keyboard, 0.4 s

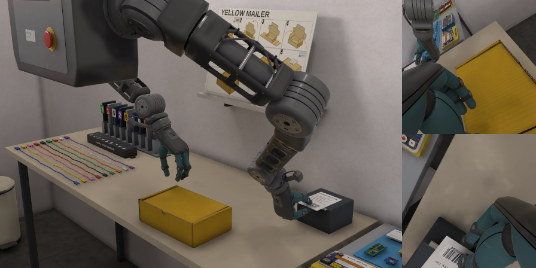R 291 604 1304, 75 27 60, -22 96 -16, 0, tips 15 38 125, 24 52 126, 6 53 126, -10 40 66. L -90 553 1426, 0 100 0, -76 0 65, 36, tips 15 -22 124, 24 -72 125, 6 -73 125, -10 -40 66. Base. Camera 1440, 0 29 96, 100 1 0

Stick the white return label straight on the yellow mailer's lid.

R> a24 r36 s17 thumb 3 26 -12 index -4 -12 -7 middle -1 -11 -8 ring 0 0 -5
